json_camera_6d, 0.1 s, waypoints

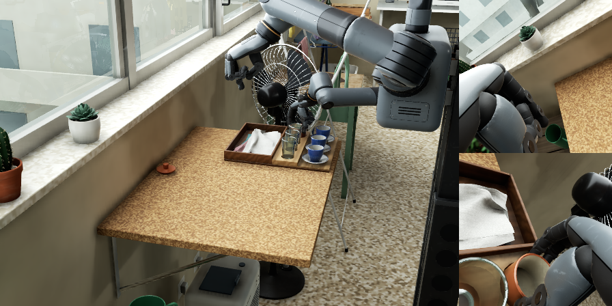R 264 -100 2137, 0 92 39, -48 -34 81, 54, tips 17 11 123, 27 80 124, 6 81 125, -13 42 57. L 31 -171 1397, -1 92 39, 100 1 -2, 0, tips 23 -44 81, 23 -47 124, 6 -44 75, -13 -40 67. Base. Camera 794, 0 -92 -39
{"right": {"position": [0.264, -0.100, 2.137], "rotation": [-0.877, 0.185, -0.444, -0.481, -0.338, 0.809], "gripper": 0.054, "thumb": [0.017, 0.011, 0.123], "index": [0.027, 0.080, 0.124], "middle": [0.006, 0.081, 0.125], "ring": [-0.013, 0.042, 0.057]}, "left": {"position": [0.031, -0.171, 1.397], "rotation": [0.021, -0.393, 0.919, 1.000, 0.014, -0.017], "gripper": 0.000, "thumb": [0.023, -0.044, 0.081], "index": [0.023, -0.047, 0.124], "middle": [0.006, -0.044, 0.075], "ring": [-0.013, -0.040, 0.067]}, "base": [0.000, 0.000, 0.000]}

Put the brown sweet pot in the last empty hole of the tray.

{"right": {"position": [0.264, -0.100, 2.138], "rotation": [-0.872, 0.190, -0.451, -0.490, -0.334, 0.806], "gripper": 0.061, "thumb": [0.017, 0.006, 0.124], "index": [0.027, 0.085, 0.125], "middle": [0.006, 0.086, 0.125], "ring": [-0.013, 0.041, 0.058]}, "left": {"position": [0.030, -0.171, 1.397], "rotation": [0.030, -0.389, 0.921, 1.000, 0.017, -0.025], "gripper": 0.000, "thumb": [0.023, -0.044, 0.081], "index": [0.024, -0.047, 0.124], "middle": [0.006, -0.044, 0.076], "ring": [-0.013, -0.040, 0.068]}, "base": [0.000, 0.000, 0.000]}
